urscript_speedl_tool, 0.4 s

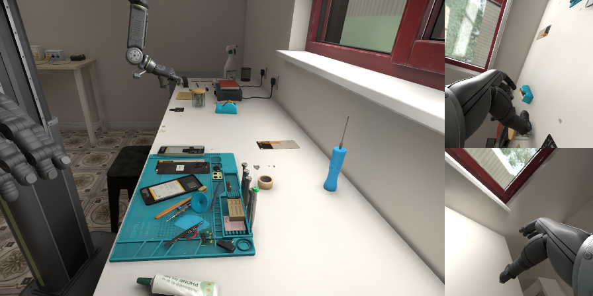R -173 130 189, 51 84 -19, 78 -55 -29, 81, tips 13 -10 103, 18 89 104, 3 90 105, -11 90 102, -24 88 86. L -220 272 1141, 31 87 38, -95 26 18, 32, tips 13 -9 92, 13 -70 92, 5 -36 62, -8 -34 55, -18 -33 50. Base. Camera 1180, 1 45 89, 100 -2 0

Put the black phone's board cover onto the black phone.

speedl(in_tool([0.001, 0.000, 0.000, 0.00, 0.00, 0.00]), a=5) # right
rq_move(0) # right
set_thumb([0.000, 0.000, 0.000]) # right
set_index([0.000, 0.000, 0.000]) # right
set_middle([0.000, 0.000, 0.000]) # right
set_ring([0.000, 0.000, 0.000]) # right
set_little([0.000, 0.000, 0.000]) # right
speedl(in_tool([-0.226, 0.040, 0.028, -0.34, 0.10, -0.27]), a=5) # left
rq_move(154) # left
set_thumb([0.000, 0.000, 0.000]) # left
set_index([0.000, 0.000, 0.000]) # left
set_middle([0.000, 0.000, 0.000]) # left
set_ring([0.000, 0.000, 0.000]) # left
set_little([0.000, 0.000, 0.000]) # left
set_base([0.000, 0.000, 0.000])
